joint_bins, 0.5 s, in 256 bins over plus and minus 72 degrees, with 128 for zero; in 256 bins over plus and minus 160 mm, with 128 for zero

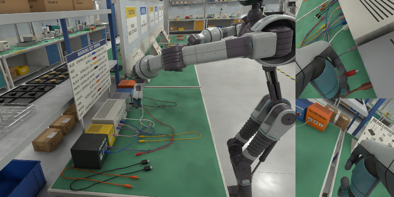R joints 123 102 -115 131 53 -56 50, 495 -493 187, 0 0 -100, 99 -17 0, 10, tips 24 37 133, 26 80 136, 8 54 93. L joints 103 10 -110 68 82 -93 161, 780 2 43, 6 -18 -98, 16 -97 18, 0, tips 24 -46 133, 28 -67 135, 9 -56 79. Torso joints 510. Base. Camera 493 1275 675, 15 -90 -40, -99 -14 -5

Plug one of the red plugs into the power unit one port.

128 128 128 128 128 128 128 22 128 128 128 128 128 128 128 128 128 127 126 128 122 127 128 125 1 128 128 128 128 128 128 128 128 128 128 128 128 128
